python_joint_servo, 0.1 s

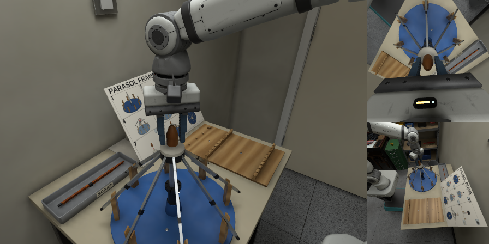R joints -12 10 103 0 68 -131, 510 97 246, 0 0 -100, 60 80 0, 35. Torso joints 347. Base. Camera 208 404 537, 57 -65 -50, -75 -66 1
arm.servo_j([-0.214, 0.166, 1.791, -0.003, 1.186, -2.278])
arm.gripper.move(0.035)
torso.move(0.347)
base.move(0.000, 0.000, 0.000)

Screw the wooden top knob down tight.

arm.servo_j([-0.214, 0.165, 1.791, -0.003, 1.185, -2.758])
